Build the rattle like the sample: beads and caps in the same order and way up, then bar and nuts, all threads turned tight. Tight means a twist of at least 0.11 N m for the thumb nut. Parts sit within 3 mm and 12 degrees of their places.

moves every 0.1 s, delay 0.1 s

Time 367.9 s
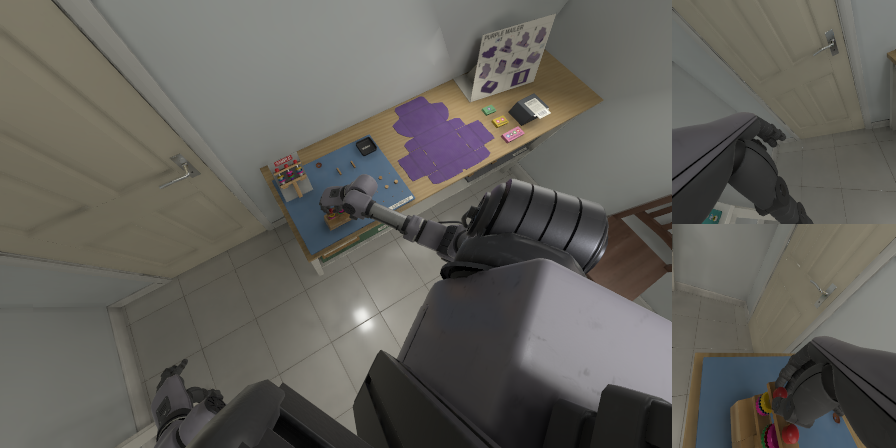C572 R496720336501600498405501532010t515535624i522560625m505559624r488543556l472540551e577648280 L413674204500600500586500448096t515512623i526395624m505394625r484394622l460398603e503651158

R498500500502553500500i499491497m500492497
R498500500502553499500
R498500500501554499500
R499500500501555499500t503516494m500493497
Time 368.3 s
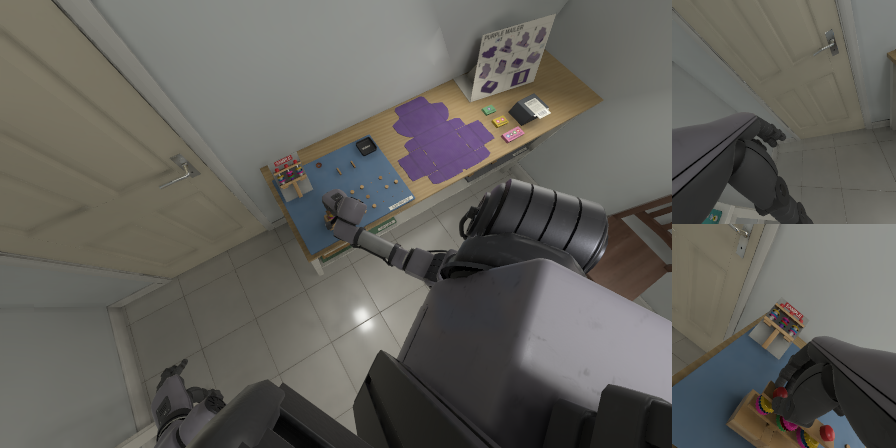C572 R495720336500600499464501593010t515535624i522560625m505559624r488543556l472540551e563652263 L413674204500600500586500448096t515512623i526395624m505394625r484394622l460398603e503651158

R499500501501556499500
R499500501501556499500
R500499501501556499500t503515495i499492497
R500499500500555498500
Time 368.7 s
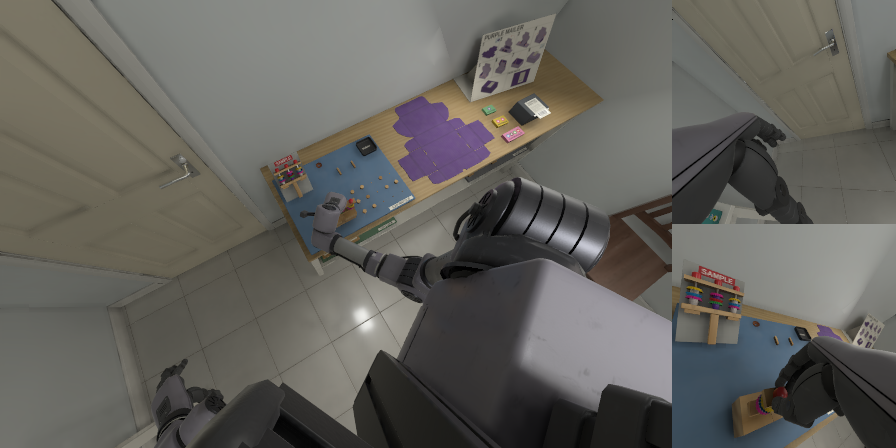C572 R495720337499600499534501594010t515535624i522560625m505559624r488543556l472540551e549652264 L413674204500600500586500448096t515512623i526395624m505394625r484394622l460398603e503651158

R500500500500556498500
R500500500500556499500
R501499500499555499500
R502499500499549499500
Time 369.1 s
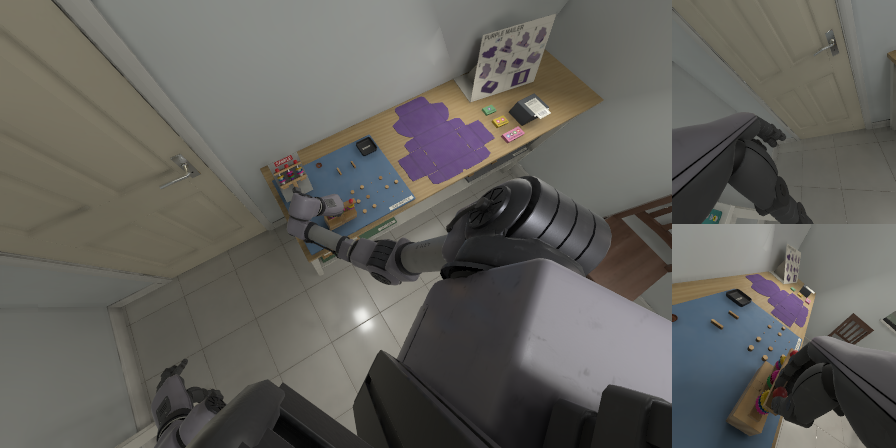C572 R495720337499600501592501539010t515535624i522560625m505559624r488543556l472540551e531649275 L413674204500600500586500448096t515512623i526395624m505394625r484394622l460398603e503651158

R501499500499542499500t502516494
R501500500499532499500
R501499500499522499500
R501499499499512499500
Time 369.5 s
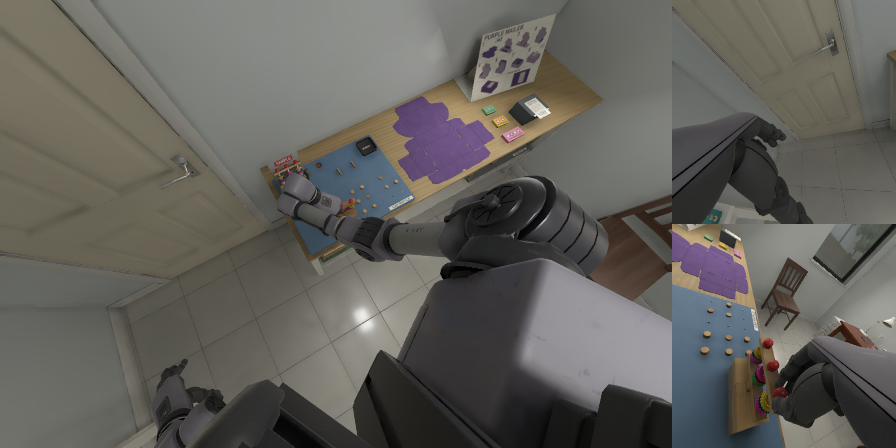C572 R495720337500600501597500474010t515535624i522560625m505559624r488543556l472540551e523644289 L413674204500600500586500448096t515512623i526395624m505394625r484394622l460398603e503651158

R500500500
hold
hold
Rt503514495
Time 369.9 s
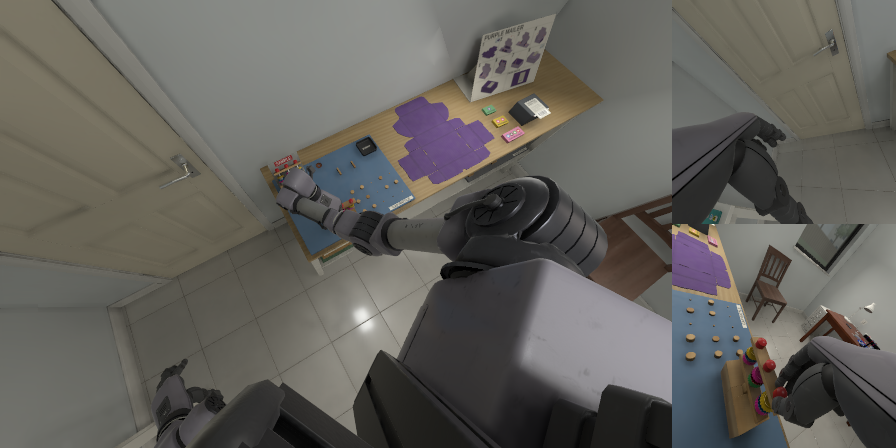C572 R495720337500600500595500467010t515535624i522560625m505559624r488543556l472540551e522643290 L413674204500600500586500448096t515512623i526395624m505394625r484394622l460398603e503651158

R500500500500499500500t501506498i500497499m500497499
R500500500500494500500t500499500i500501500m500501500
R500500499500487500500
R500500499500477500500i500501500m500501500
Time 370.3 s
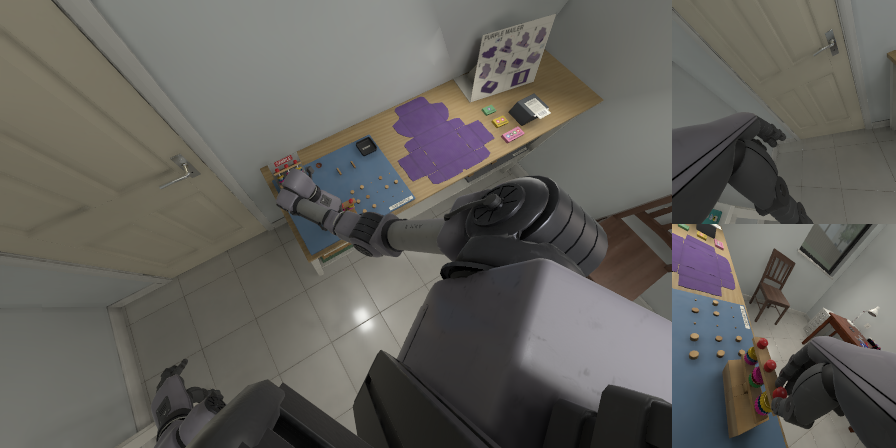C572 R495720337500600500597500476013t515533624i522562625m505561625r488543556l472540551e523644288 L413674204500600500586500448096t515512623i526395624m505394625r484394622l460398603e503651158

R499500500500466500500t500499500i500501500m500501500
R499500500500457500500t500498500i500502500m500503500
R500500500500451501500t500496500i500503500m500504500
R500500499500447501500
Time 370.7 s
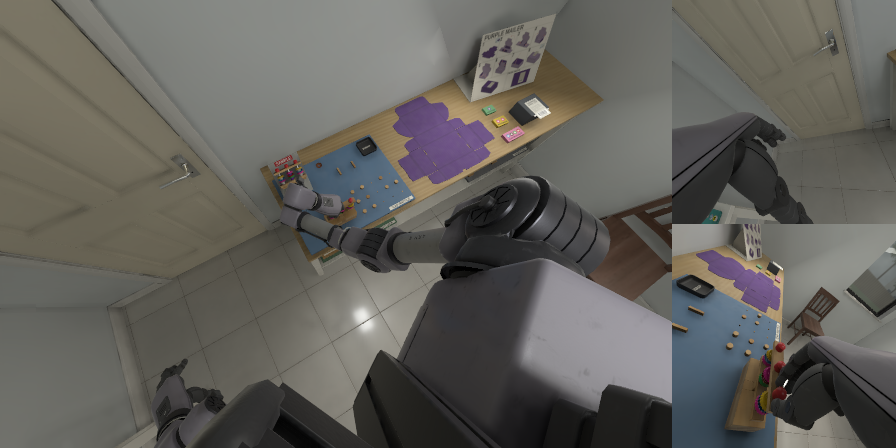C572 R495720337500600499596500526016t515532624i522564625m505562625r488543556l472540551e527647281 L413674204500600500586500448096t515512623i526395624m505394625r484394622l460398603e503651158

R500500499501447500500t500497500m500502500r500498504l500498503
R500500499501445500500m500501500r500497506l500499504
R501500499501446501500r500498506l500499504
R501499500501447501500m500501500r500500505l500499504
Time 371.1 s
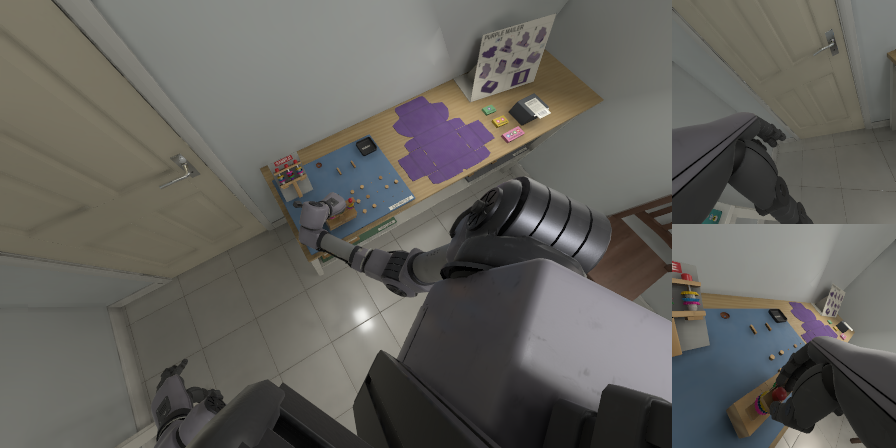C572 R495720336501600499549501587022t515529624i522566625m505565625r489540560l473539554e542652267 L413674204500600500586500448096t515512623i526395624m505394625r484394622l460398603e503651158

R500499500500447501500t500499500r500500504l500499504
R500500500500447501500i500501500r500500503l500499504
R501500500500446501500r500500502
R501500500500447502500
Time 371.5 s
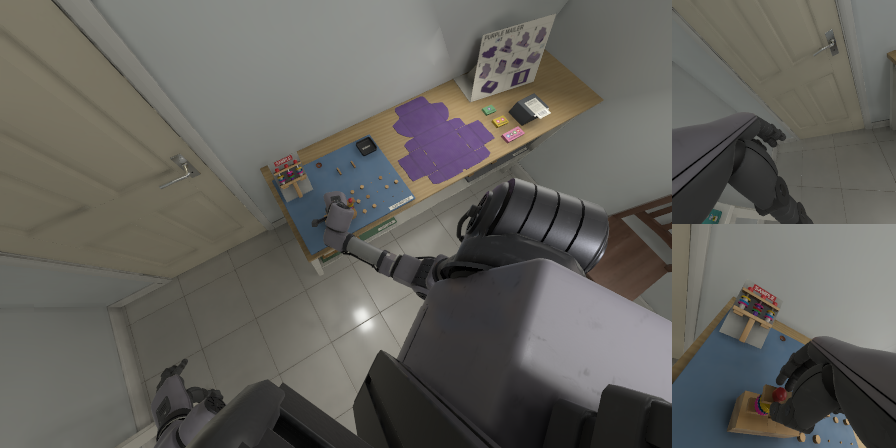C572 R495720336502600499473501596023t515528624i522566625m505566625r489540565l473538559e560652262 L413674204500600500586500448096t515512623i526395624m505394625r484394622l460398603e502651158

R500500500500446502500r500500501
R500500500500447501500
R499499501499447501500
R500499501499446501500
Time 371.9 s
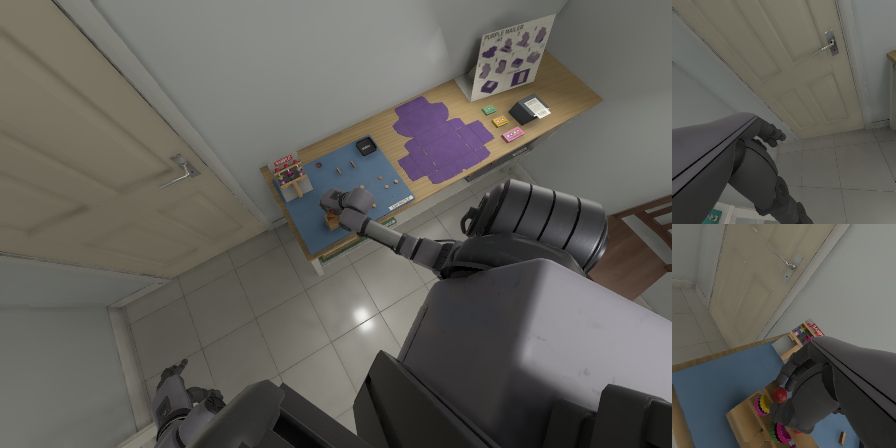C572 R495720336501600501408501539024t515528624i522568625m505566625r489540566l473538559e576649277 L413674204500600500586500448096t515512623i526395624m505394625r484394622l460398603e503651158

R500499500498448501500m500500501
R500500499498453501500i500498500
R500499501498459501500i500499500
R500499501499471500500t500504500i500498500m500498499r500500499l500500499
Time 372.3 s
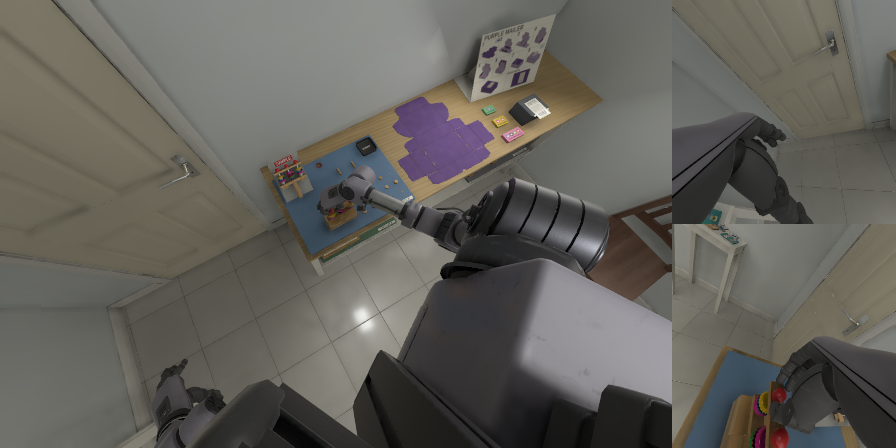C572 R496720336500600501403500477024t515528624i522567625m505566626r489540566l473538559e576646291 L413674204500600500586500448096t515512623i526395624m505394625r484394622l460398603e503651158

R500500499499480500500t501508499i500496499m500496498r500500497l500500497
R500500498499488500500t500499501i500499500m500501500r500500501l500500501
R500500501499494500500i500501500r500500501l500500501
Rt500495501
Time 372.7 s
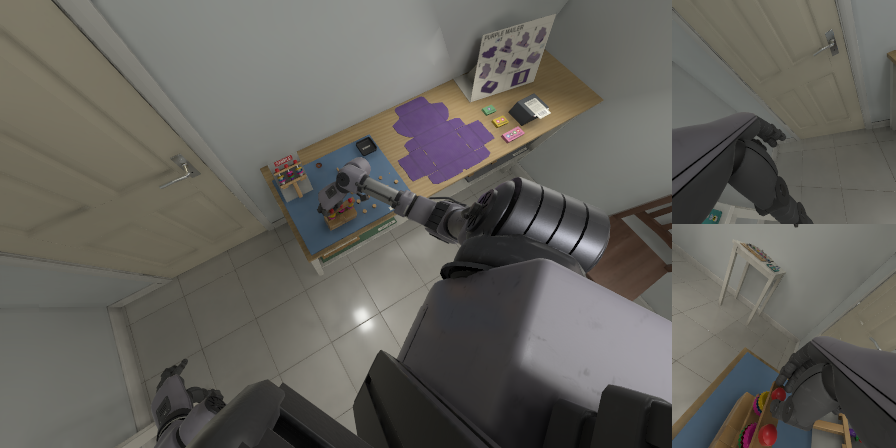C572 R496720336500600500412500453020t515530624i522565625m505565625r489540565l473538559e571645298 L413674204500600500586500448096t515512623i526395624m505394625r484394622l460398603e503651158

R500500500m500501500
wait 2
Rt499498500
hold
Rt499502500i500499500m500499500
R501500500t500505500i500496500m500495500
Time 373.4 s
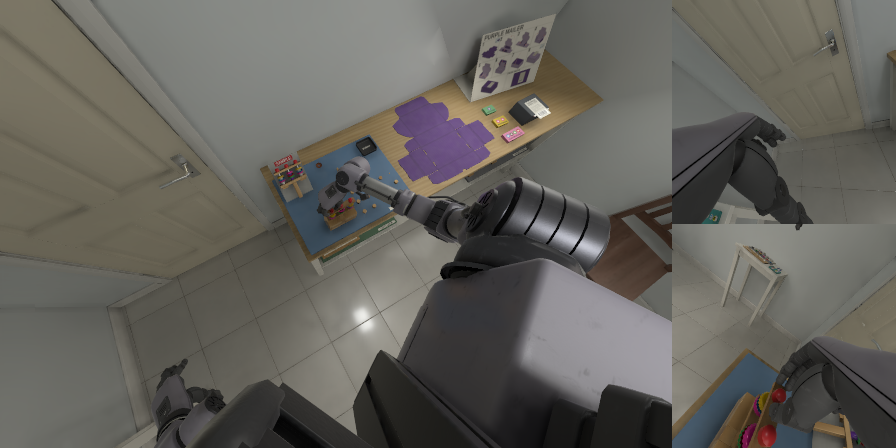C572 R496720336500600500412500452024t515527624i522567625m505566625r489540566l473538559e571645299 L413674204500600500586500448096t515512623i526395624m505394625r484394622l460398603e503651158

hold
R501501500500501500500t500505500i500495500m500495500
R500501500500502500500t500502500i500498500m500499500
R500500500500506500500t501508498i500496499m500496499r500500499
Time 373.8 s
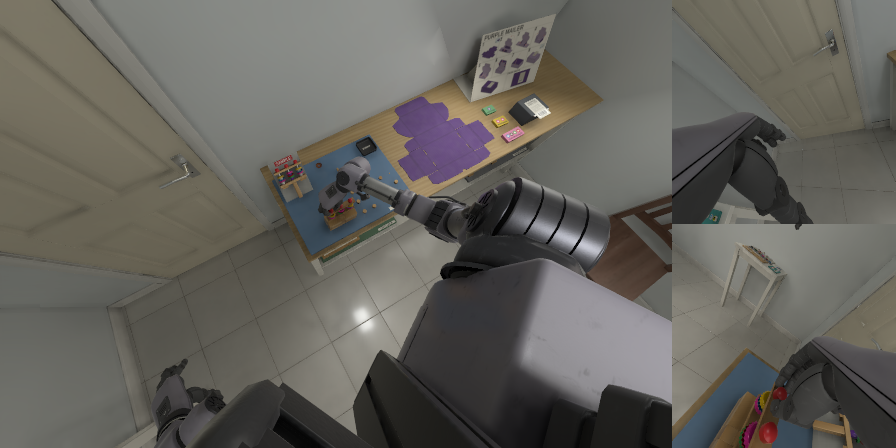C572 R496720336500600500412500453015t515532625i522562625m505562625r489540566l473538559e571645299 L413674204500600500586500448096t515512623i526395624m505394625r484394622l460398603e503651158

R500500499500511500500t502518493i499492497m500492496r500500497l500500497
R501501499500518500500t502520493i499491497m500491496
R500500500500525500500t502518493m500491496r500500497
R500500499500533500500t502519493i499491497m500490496r500500497l500500498
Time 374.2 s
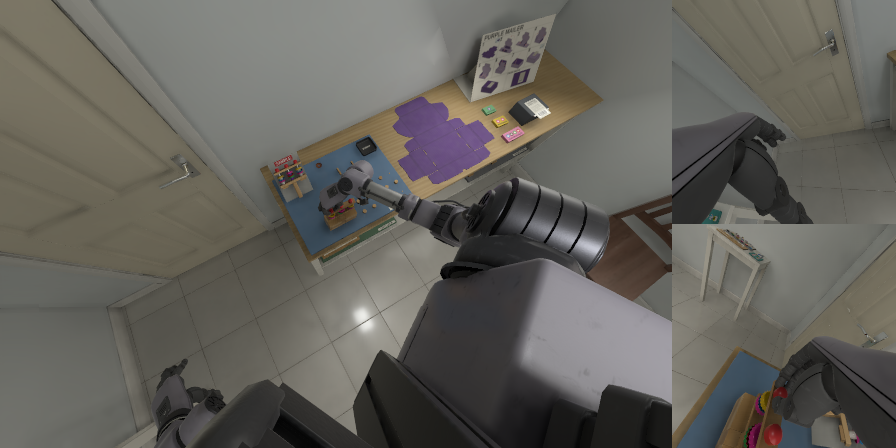C572 R496720336500600500404500471010t515536623i522560625m505561625r489540563l473538557e574645296 L413674204500600500586500448096t515512623i526395624m505394625r484394622l460398603e503651158

R500500499500539500500l500500498
R499500499500542500500t503518493r500500497l500500498
R499500500501541500500t503517493m500491496r500501497l500501498
R499500500501542500500t503516494i499492497l500501498
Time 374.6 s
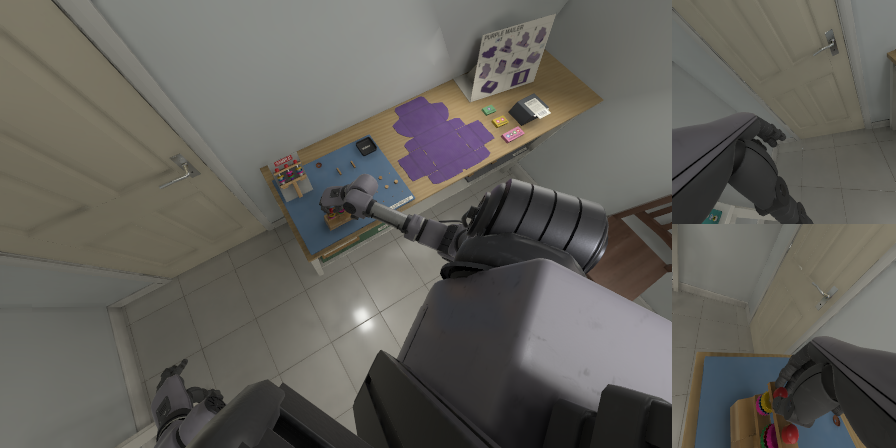C572 R496720336500600499404501527010t514536623i522560625m505560625r489540560l473538554e578648283 L413674204500600500586500448096t515512623i526395624m505394625r484394622l460398603e503651158

R500500499501542500500t503515494m500492496r500501497l500501498
R500501500501542499500i499493497r500501498l500501498
R499501500501541499500
R499501500501542499500t503517494i499492498r500501499l500501499
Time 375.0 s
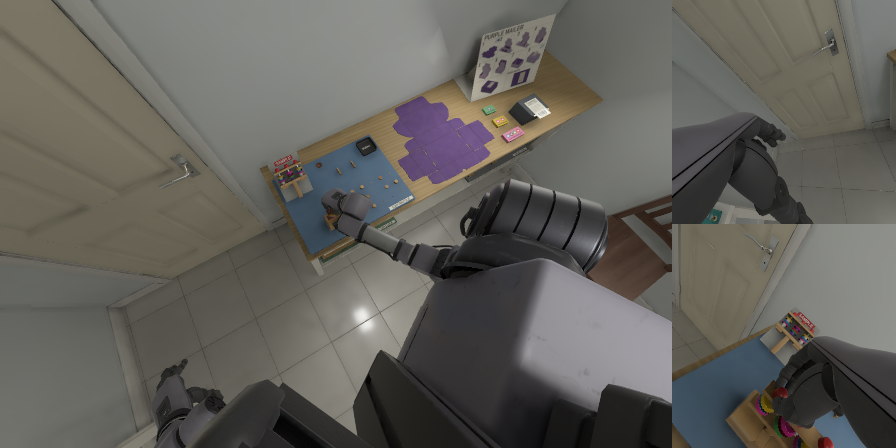C572 R496720336500600499437501578010t515535623i522560624m505560624r488542557l472539552e572651268 L413674204500600500586500448096t515512623i526395624m505394625r484394622l460398603e503651158

R500500500501542499500t503520492i499491497m500490496r500501499l500501499
R500500500501542499500t503521492i499490497
R500500500500542499500t503520492
R500500501500542499500
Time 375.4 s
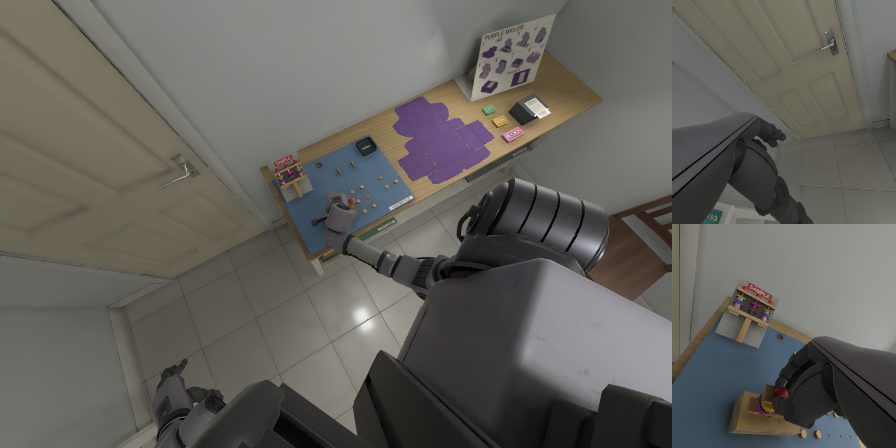C572 R495720336500600500494500600009t514536623i522560625m505560624r488543556l472540551e561652262 L413674204500600500586500448096t515512623i526395624m505394625r484394622l460398603e503651158

R500501501500542499500t504519493i499491497
R500501500500541499500t504518493i499492497m500491496
R501501500500542499500t505517494
R501500500500541499500i499493498m500491496
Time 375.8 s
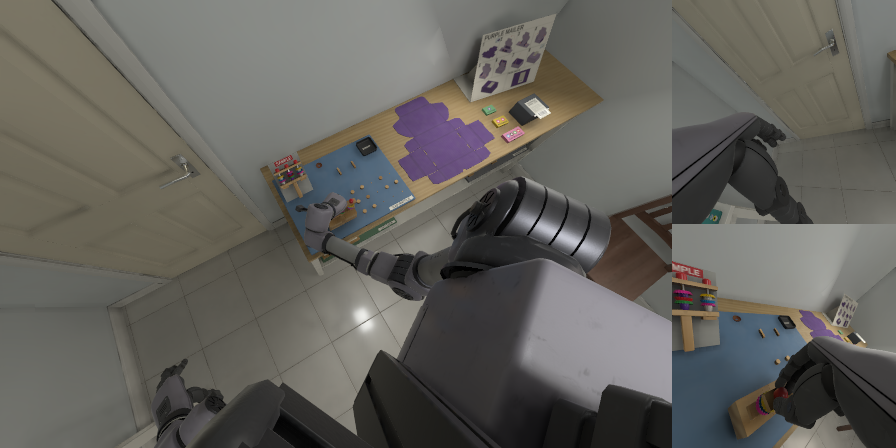C572 R495720337500600500560500580010t512535623i522559624m505561625r488543556l472540551e542652266 L413674204500600500586500448096t515512623i526395624m505394625r484394622l460398603e503651158

R501501500500541499500t507516494i500494498
R501501500500542500500
R501500500499541500500
R502500500499542500500t508516495
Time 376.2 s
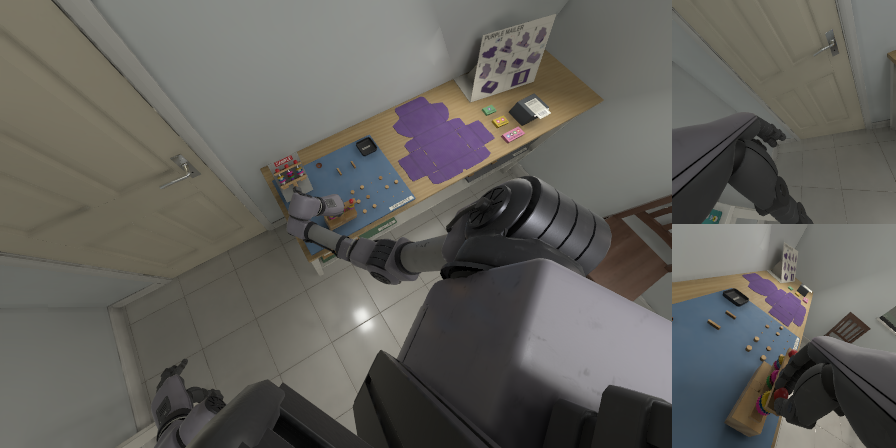C572 R495720337499600501592500539010t511535623i521558624m505561625r488543556l472540551e533650274 L413674204500600500586500448096t515512623i526395624m505394625r484394622l460398603e503651158

R501500499499541499500t509517494
R501500499500535499500
R501500499500529500500i500496499
R501501498499521500500
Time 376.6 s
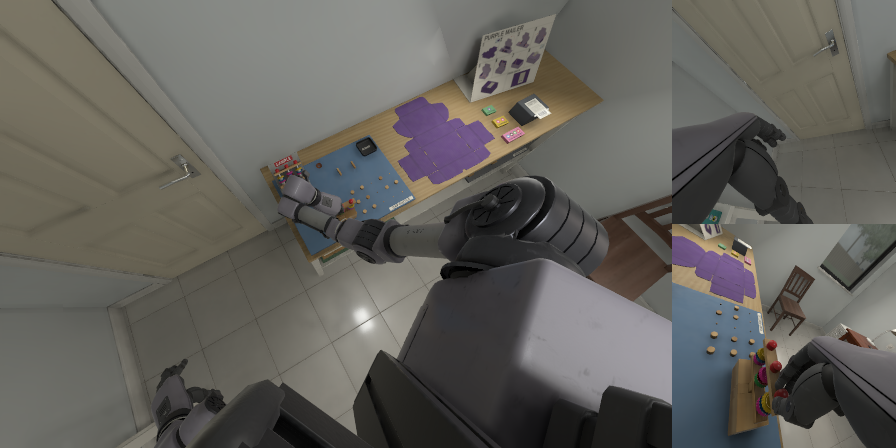C572 R496720337500600501599500485009t515535623i521557624m505561625r488543556l472540551e524645286 L413674204500600500586500448096t515512623i526395624m505394625r484394622l460398603e503651158

R500501498499514500500
R500501498500507500500
Rt502516494m500490495
hold
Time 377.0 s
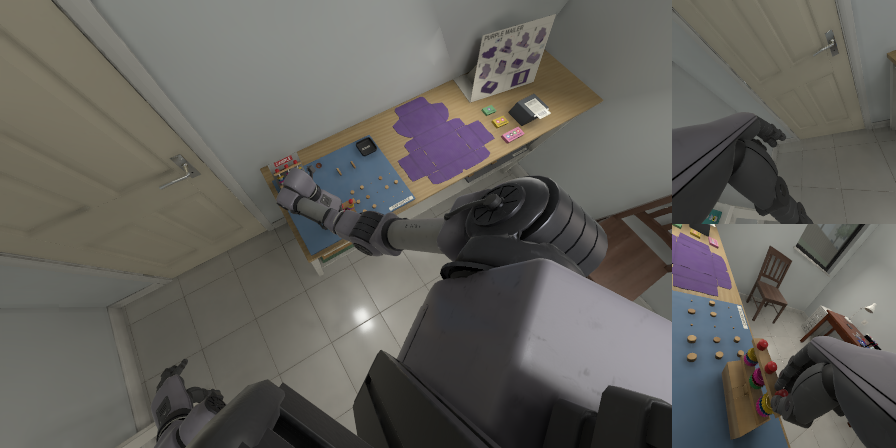C572 R496720337501600500595500467008t517536623i521557624m505561625r488543556l472540551e522643290 L413674204500600500586500448096t515512623i526395624m505394625r484394622l460398603e503651158

hold
Rt501508498i500499500m500495498
Rt501500500i500501500m500500501
Rt500499500m500501500
Rt500499500i500501500
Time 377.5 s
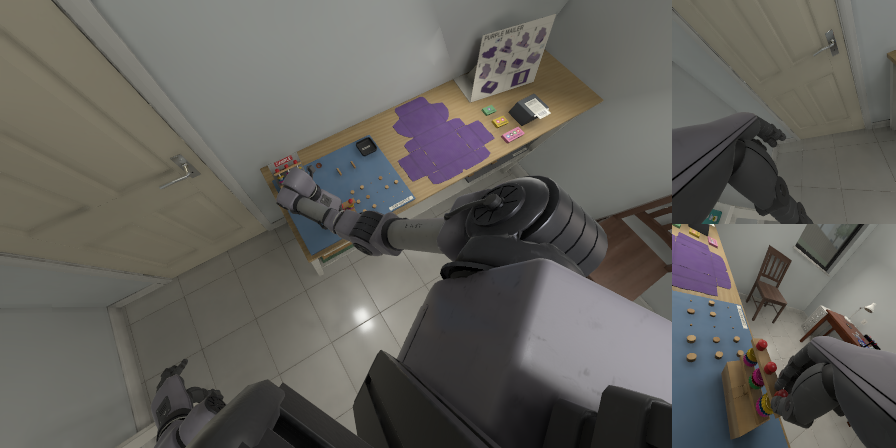C572 R496720337501600500594500467011t516534624i521557624m505562625r488543556l472540551e522643290 L413674204500600500586500448096t515512623i526395624m505394625r484394622l460398603e503651158

Ri500501500m500501499
Rt500500499i500501500m500502500
Rt500496500i501506500m500505500r500500501
Rt499493500i501509500r500498505l500499504
Rt499492501i501508501r500497506
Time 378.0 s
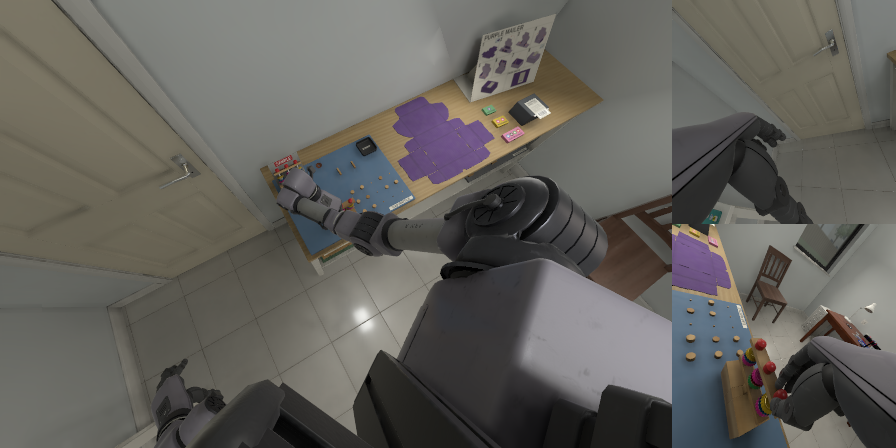C572 R496720337500600500595500468015t517532623i522560624m505564625r488543556l472540551e522643290 L413674204500600500586500448096t515512623i526395624m505394625r484394622l460398603e503651158

Rt499495501m500502501r500497507l500499504
R500499501t499499501r500499505l500499504
Rr500500504l500499504
R500498500l500499504
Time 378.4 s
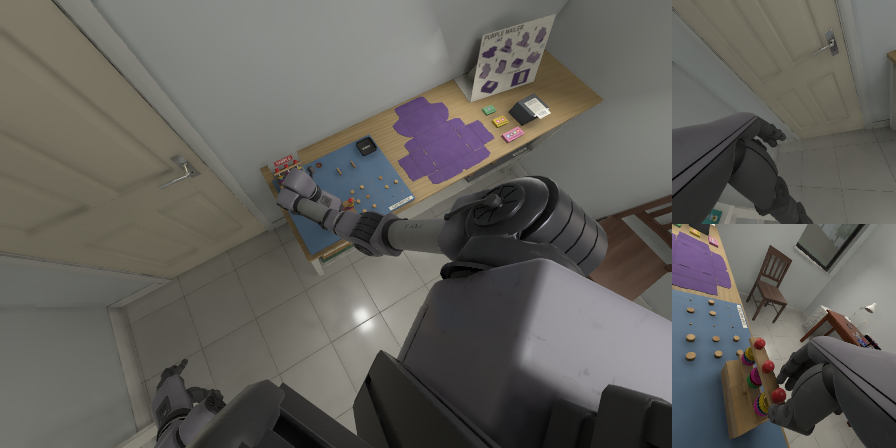C572 R496720337500600500595500468028t515525625i522568625m505568626r489540564l473539556e523644290 L413674204500600500586500448096t515512623i526395624m505394625r484394622l460398603e503651158

R500495500500497500500l500499502
R500491500500492500500r500500501
R501488501500486500500
R504488502500478500500
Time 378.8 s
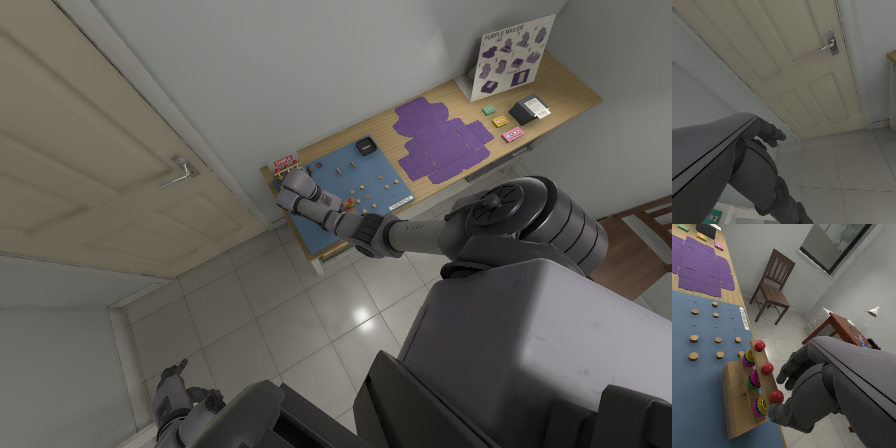C572 R496718337500600500596500473027t515526625i522568625m505568626r489540566l473538559e524644288 L413674204500600500586500448096t515512623i526395624m505394625r484394622l460398603e503651158

R509490505500471500500
R513494506500466500500
R516498509500462500500
R516501508500461500500
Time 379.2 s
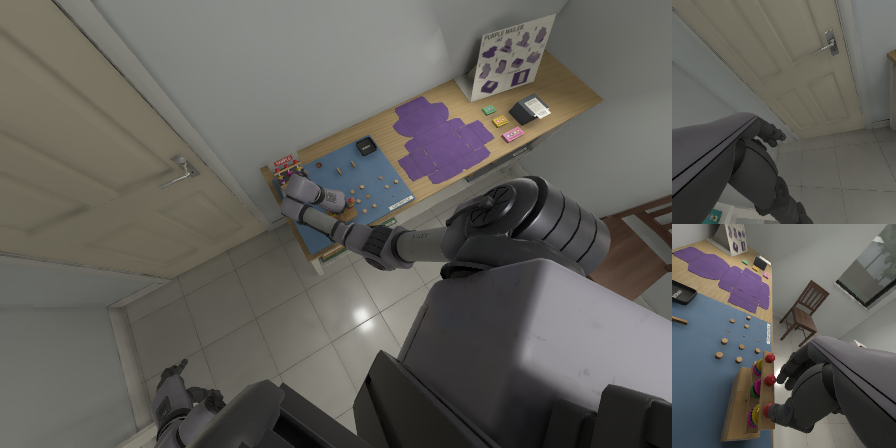C572 R499713339500600500599500513027t515526625i522568625m505568626r489540566l473538559e531648281 L413674204500600500586500448096t515512623i526395624m505394625r484394622l460398603e503651158

R513504507500462500500
R508507504501467500500
R504510503501473500500
R502512501500479500500
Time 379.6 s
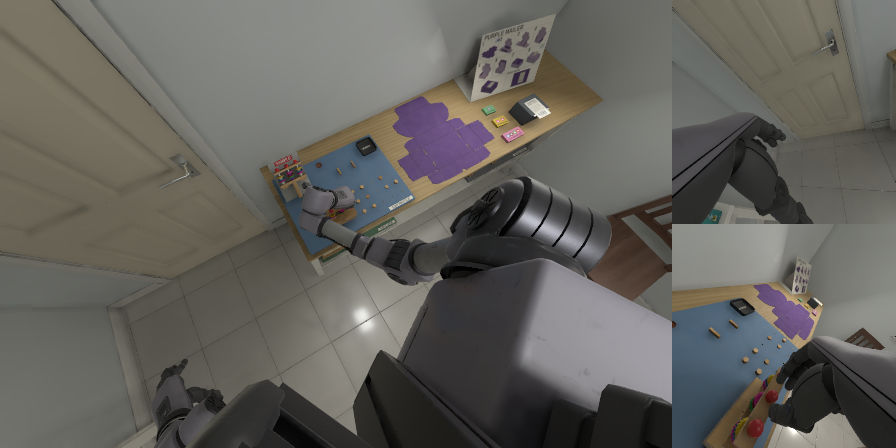C572 R504715342500600500578500563027t515526625i522568625m505568626r489540566l473538559e545652273 L413674204500600500586500448096t515512623i526395624m505394625r484394622l460398603e502651158

R501511500500487501500
R500508500501493501500
R500505500501497500500
R500503500500499500500
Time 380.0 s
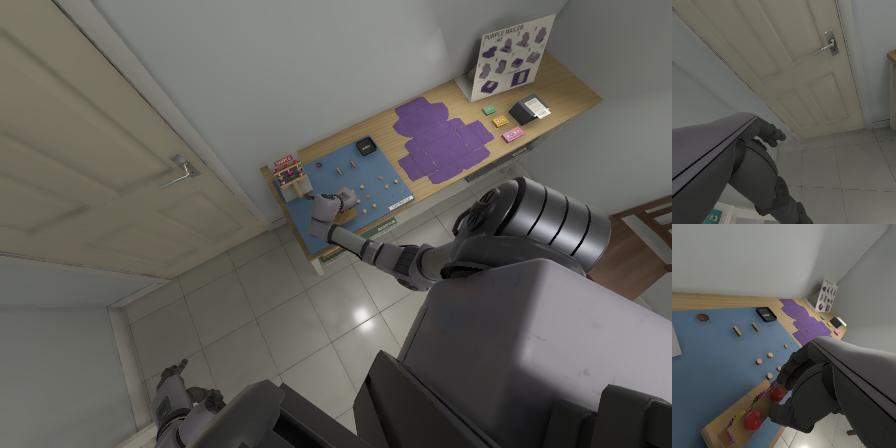C572 R505719342500600500562500578027t515526625i522568625m505568626r489540566l473538559e550652270 L413674204500600500586500448096t515512623i526395624m505394625r484394622l460398603e503651158

hold
hold
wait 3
R500501501t500505500i500498501m500496500
R501501502t500506500i499495501m500495500
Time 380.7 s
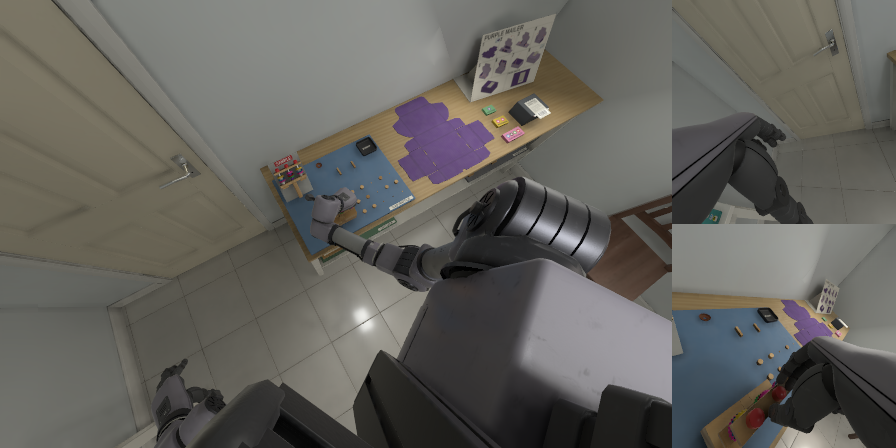C572 R505720342500600500561500579027t515526625i522568625m505568626r489540566l473538559e550652270 L413674204500600500586500448096t515512623i526395624m505394625r484394622l460398603e503651158

R501501501500501500500t500506500i500496500m500494500
R501501500500502500500t500506500i499494500m500494500
R500501500500506500500t501506498i500496499m500497499
R501501500500511500500t501515495i499492498m500494497r500500498l500500498
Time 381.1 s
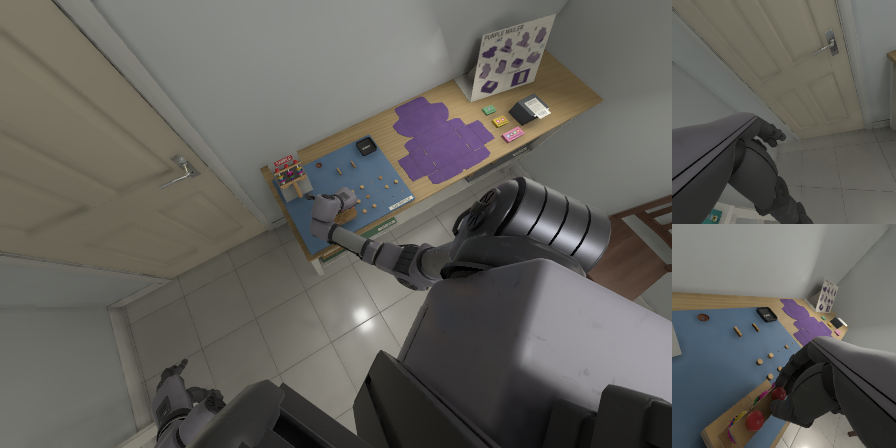C572 R505720342500600500563500578015t515532625i522562626m505560626r489540566l473538559e550652270 L413674204500600500586500448096t515512623i526395624m505394625r484394622l460398603e503651158

R500501500500518500500t500503500i500497500m500499500r500501500l500500501
R500501501500525500500t501503499i500497499m500499500l500500501
R500501501500530500500t503509498i499494498m500496499r500500499l500500499
R501501500500532499500t503508498i500496499m500497499r500500497
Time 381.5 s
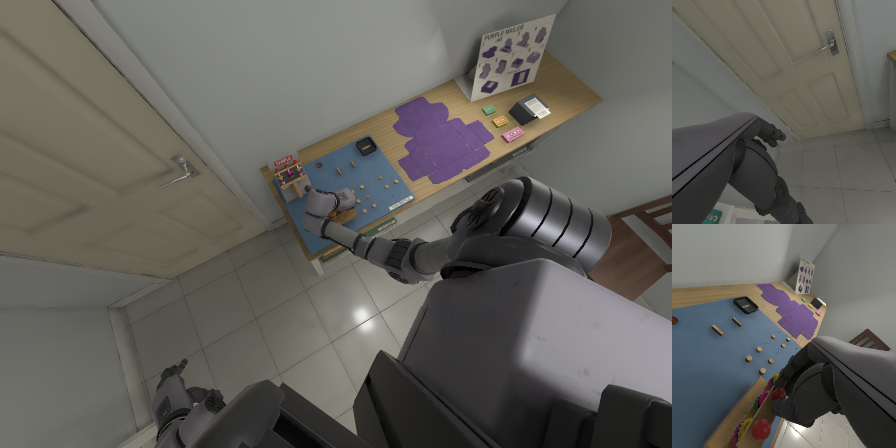C572 R505720342499600500586501551012t513533624i522560625m505559625r489541566l473538559e542651276 L413674204500600500586500448096t515512623i526395624m505394625r484394622l460398603e503651158

R501501500500532499500t504506498i500498499m500498499
R501501501500533499500t505508498i500497499m500498499r500500497l500500498
R501501501499533500500r500500497l500500498
R501500501499532500500t506509498i500495499m500498499l500500498
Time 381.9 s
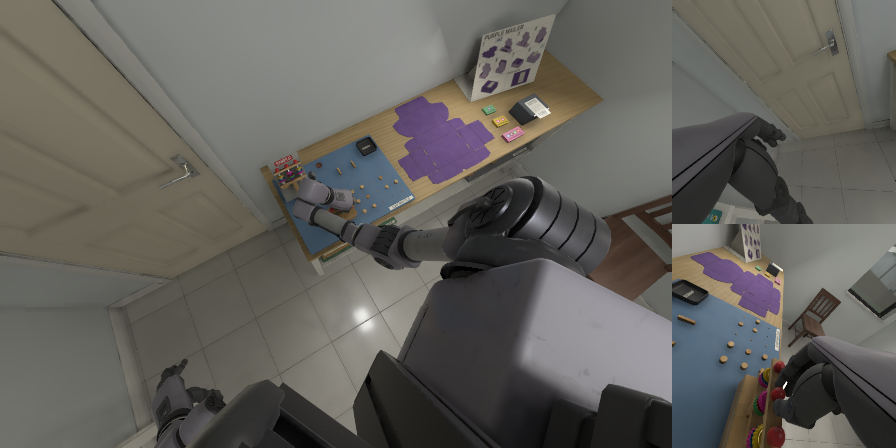C572 R505720342500600500599500511011t512533624i522560625m505558624r489540562l473538557e535649283 L413674204500600500586500448096t515512623i526395624m505394625r484394622l460398603e503651158

R501500501500531499500t506512497i499494498m500497499r500500497l500500498
R501500501500527499500t506511497l500500498
R501500502500520500500r500501497l500501498
R502500502500514500500t507508498i499495498l500501498
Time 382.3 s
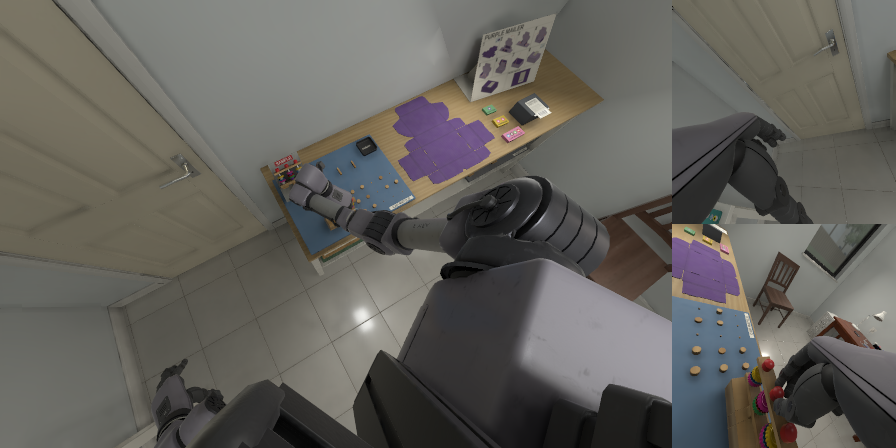C572 R505720342500600500595500470008t512535624i522560625m505555623r489540559l473538554e531646291 L413674204500600500586500448096t515512623i526395624m505394625r484394622l460398603e503651158

R502500502500508500500t507505499i500496499m500502501l500501498
Rr500501499l500501499
Rt507506499r500501500
hold
Rt505505499i500497499
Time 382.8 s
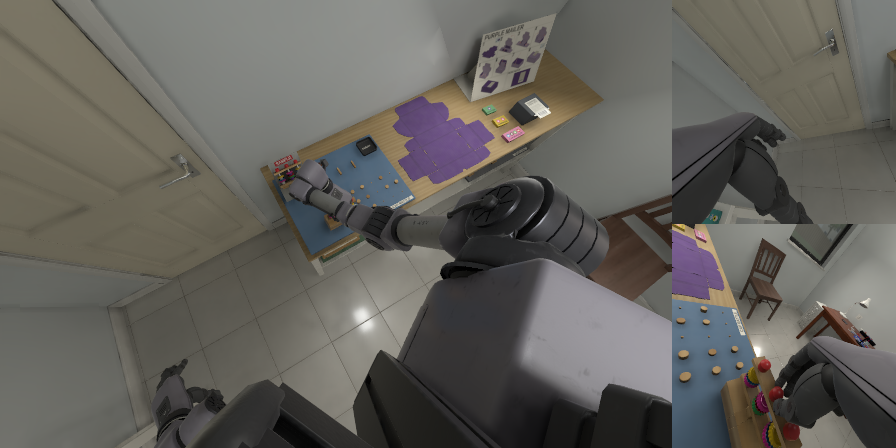C572 R505720342500600500592500461010t512534624i522560625m505557624r488542557l472539552e530645294 L413674204500600500586500448096t515512623i526395624m505394625r484394622l460398603e503651158

Rt502502500i500499500
R502500503500499500500t500499500i500501500
R502500503500494500500m500501500
R502501503501487500500t501499500i500501500
R500500501501477500500i500502500m500502500
R500499500500466500500t501498500i500504500m500504500
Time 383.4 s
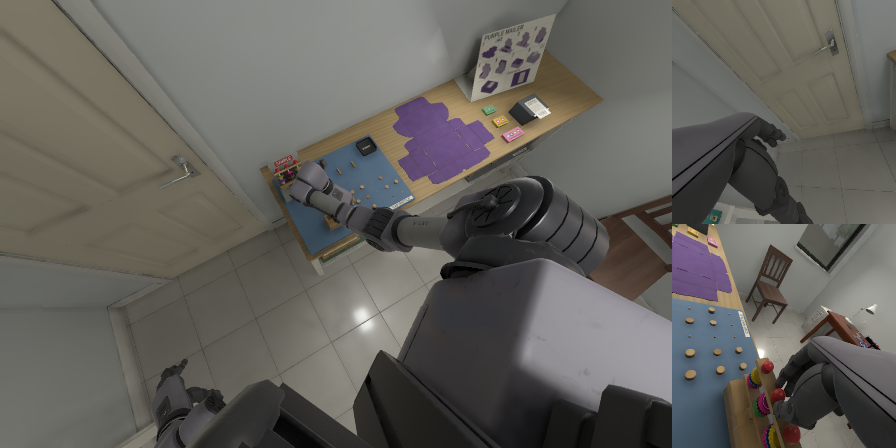C572 R506720343500600500596500474014t511531624i522561625m505558624r488542557l472539552e531646291 L413674204500600500586500448096t515512623i526395624m505394625r484394622l460398603e503651158

R499500499500455500500t502496499i500505500m500508500r500499502l500499502
R499500500501449500500t503495500r500499505l500499504
R499501499501452500500t503498500m500505501r500499505l500499505
R500501499501461500500r500499505l500499505
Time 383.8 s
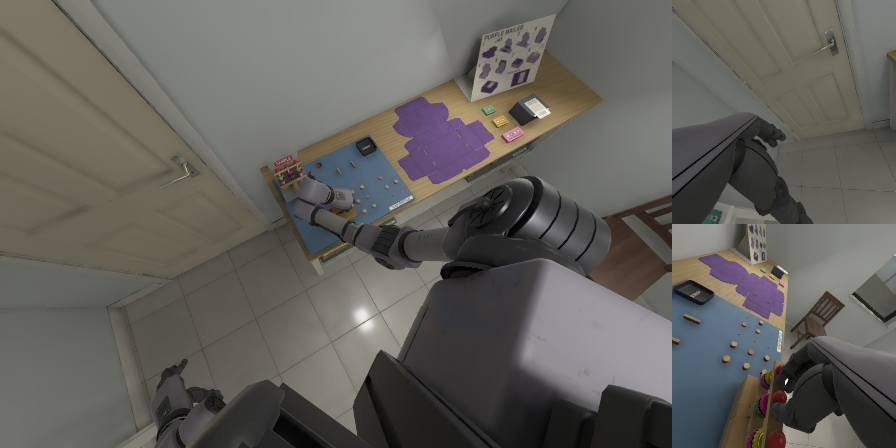C572 R505720343500600499592500538024t514527624i522566625m505565624r488541560l473538555e540651278 L413674204500600500586500448096t515512623i526395624m505394625r484394622l460398603e503651158

R499501500501470500500r500499504
R499501500500480500500r500499503
R499501500500488501500
R500501500500494501500m500502501r500500501
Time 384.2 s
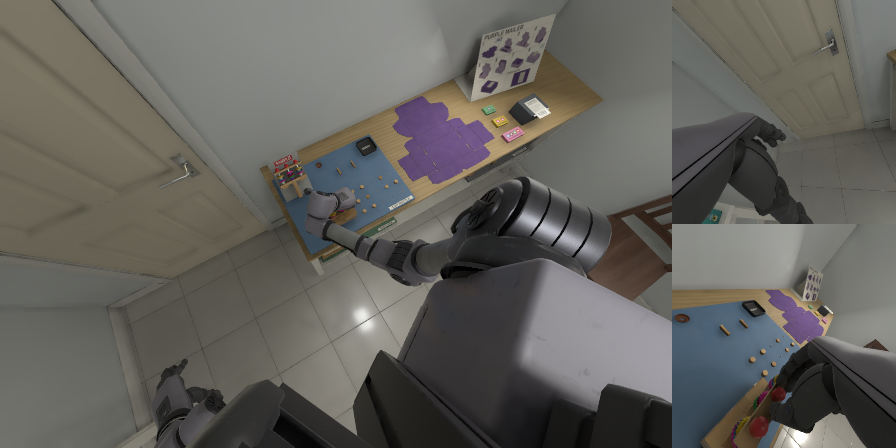C572 R505720343501600500572500569023t515528624i522567625m505565625r489540565l473538559e546652273 L413674204500600500586500448096t515512623i526395624m505394625r484394622l460398603e503651158

Rm500503501
R500501500500499500500
Rm500503501
Rt500499501
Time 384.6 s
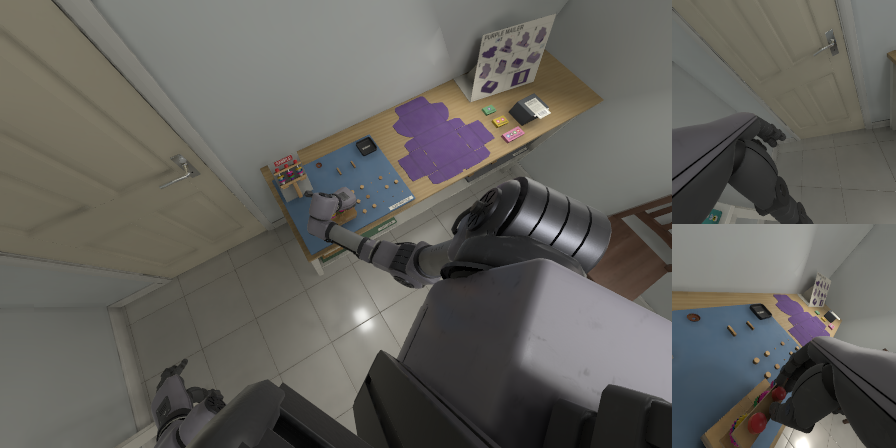C572 R505720343501600500568500573023t515528624i522567625m505565625r489540566l473538559e547652272 L413674204500600500586500448096t515512623i526395624m505394625r484394622l460398603e503651158

Rm500504501
Rt500498501
Rt500501500i500498500m500499500
R500501501t500505500i500495500m500495500
R500502502500501501500
Rt500506500i500495500m500495500
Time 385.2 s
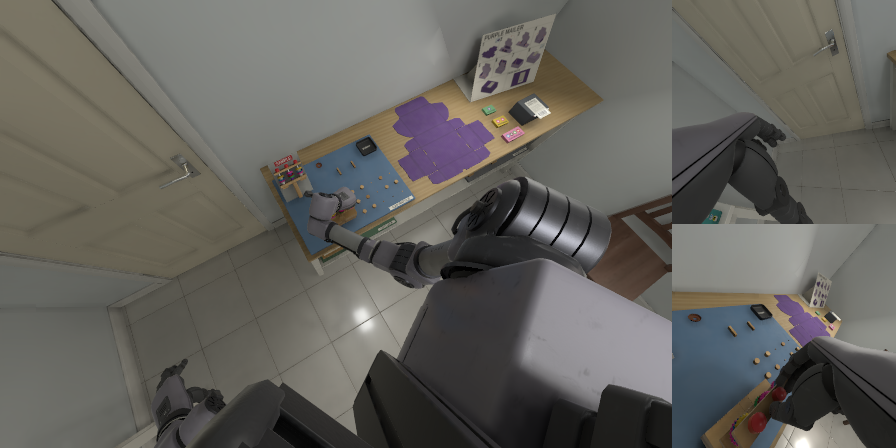C572 R505720343500600500568500573017t514530625i522563625m505562625r489540566l473538559e547652272 L413674204500600500586500448096t515512623i526395624m505394625r484394622l460398603e503651158

R501502500500502500500t501510497i500496499m500496498r500500499
R501502500500506499500t502519493i499491497m500492496r500500497l500500498
R500501500500511500500t502514495i500494498m500494497
R501501500500518500500t502514496i499494498m500494498r500500497l500500497
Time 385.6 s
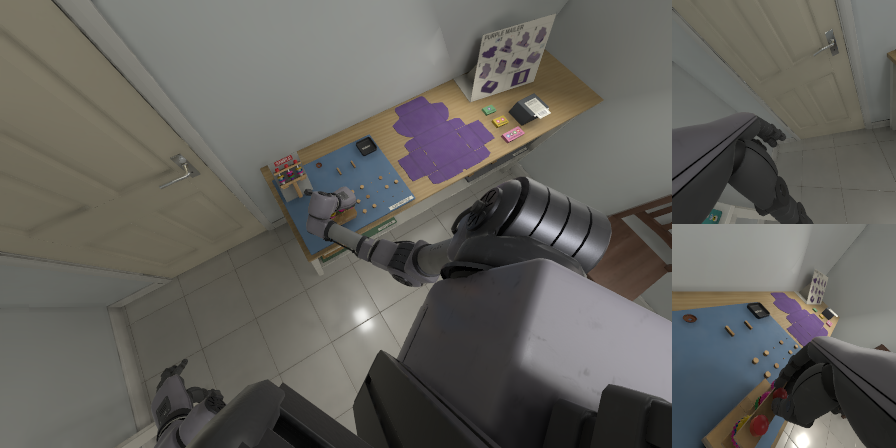C572 R505720343500600500574500567010t514534624i522560625m505560625r489540563l473538558e546652273 L413674204500600500586500448096t515512623i526395624m505394625r484394622l460398603e503651158

R501501501500525500500t503517494i499492497m500492497r500500497
R501501501500528499500t504518494l500500498
R501501500500529499500r500500497l500500498
R502501500500529500500t506517495i500495499r500501497l500500498
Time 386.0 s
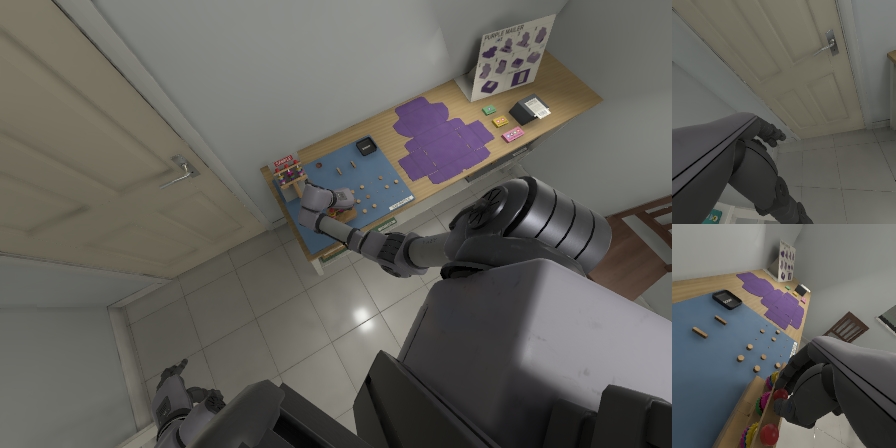C572 R505720343500600500592500540010t511534624i521558624m505560625r489540561l473538555e540651278 L413674204500600500586500448096t515512623i526395624m505394625r484394622l460398603e503651158

R502500500500530500500t507516495l500501498
R502500500499529499500t508516495i500496499r500501498l500501498
R501501500499528499500t509515496i500498499m500493497r500501498l500501498
R502500501500528500500t510513497m500494498
